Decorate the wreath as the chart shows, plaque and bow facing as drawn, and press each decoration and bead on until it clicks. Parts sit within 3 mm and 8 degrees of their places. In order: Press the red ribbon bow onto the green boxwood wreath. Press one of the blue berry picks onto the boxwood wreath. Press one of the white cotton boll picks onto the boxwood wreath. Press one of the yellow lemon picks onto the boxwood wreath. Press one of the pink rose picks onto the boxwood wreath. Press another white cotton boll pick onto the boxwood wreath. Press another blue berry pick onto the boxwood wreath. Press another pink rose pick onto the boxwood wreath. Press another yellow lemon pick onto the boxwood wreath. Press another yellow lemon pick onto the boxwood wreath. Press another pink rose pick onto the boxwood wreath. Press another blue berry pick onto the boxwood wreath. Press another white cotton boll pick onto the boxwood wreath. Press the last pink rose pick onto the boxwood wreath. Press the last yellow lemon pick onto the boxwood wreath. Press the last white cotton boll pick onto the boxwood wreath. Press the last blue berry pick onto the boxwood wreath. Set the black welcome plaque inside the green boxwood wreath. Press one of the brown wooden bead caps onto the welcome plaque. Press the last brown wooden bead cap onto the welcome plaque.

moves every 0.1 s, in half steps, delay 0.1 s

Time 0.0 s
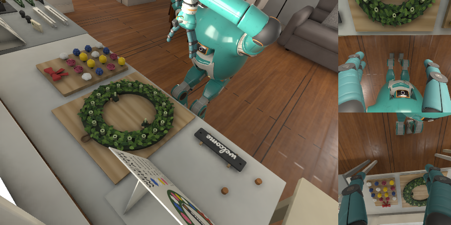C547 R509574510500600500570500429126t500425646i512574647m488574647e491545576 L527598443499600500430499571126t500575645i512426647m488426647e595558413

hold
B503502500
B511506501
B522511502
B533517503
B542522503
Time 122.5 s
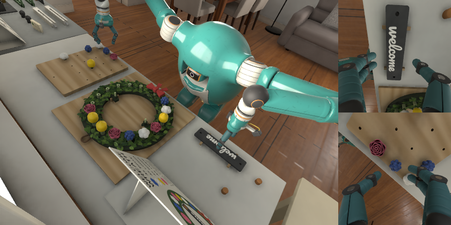C547 R432639495500600500401500486054t500464646i512535647m488535646e477579556 L578640352500600500433500426080t500549646i512452647m488452647e653582349

R500544500t500505500i500495500m500495500e494506497
R500540500t500505500i500495500m500495500
R498530500500500500500t500505500i500495500m500495500
R500520500t500505500i500495500m500495500
R500512500t500505500i500495500m500496500
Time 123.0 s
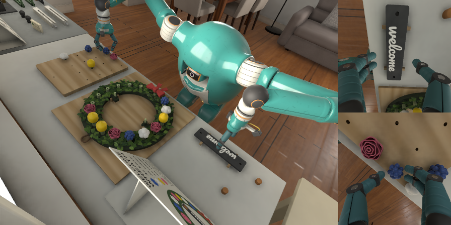C547 R432649496500600500401500486039t500471646i512528647m488528646e476579555 L578640352500600500433500426080t500549646i512452647m488452647e653582349

Rt500505500i500495500m500496500
Rt500505500i500495500m500496500
Rt500501500i500499500m500501500
Rt500504498i500497499m500498499
Rt500507497i500495498m500495498
Rt500510497i500493498m500493498
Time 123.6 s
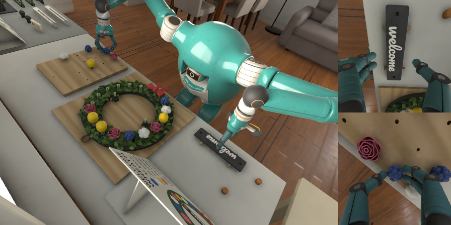C547 R432650496500600500401500486032t500475645i512525647m488525646e476579555 L578640352500600500433500426080t500549646i512452647m488452647e653582349

R500498500t500509498
R500486500t500508498i500493498m500494499
R500470500
R500444496
R502420486
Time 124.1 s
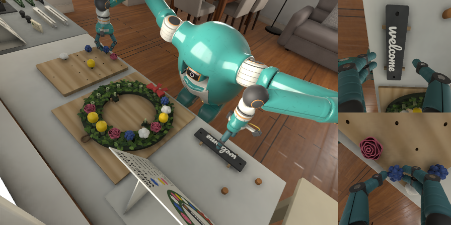C547 R432645496500600500401500486031t500476645i512524646m488524646e477579556 L578640352500600500433500426080t500549646i512452647m488452647e653582349

R503414462e472504482
R506420436500502498500e448508465
R506438416500504498500
R508456402502506500500
R509472394502506500500
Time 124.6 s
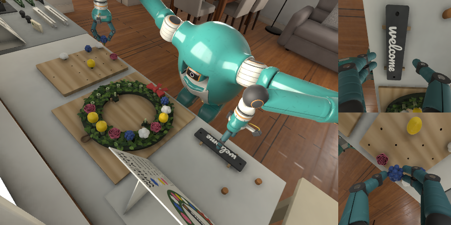C547 R433625480500600500401500488031t500476645i512524646m488524646e463579545 L578640352500600500433500426080t500549646i512452647m488452647e653582349

R509484392500504500500
R509492392500504500500
R510496390500506500500
R510498388500506500500
R510500390500504500500e460504398
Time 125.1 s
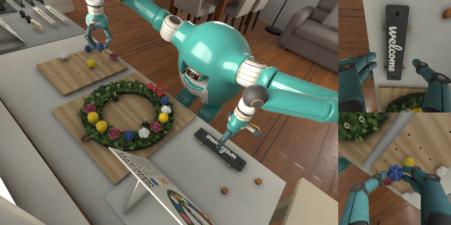C547 R436621450500600501400500494031t500476645i512524646m488524646e446581518 L578640352500600500433500426080t500549646i512452647m488452647e653582349

R510500390498504500500
R510500390498506500500
R510500390500506500500
R510500390500504502500
R509500392498504502500
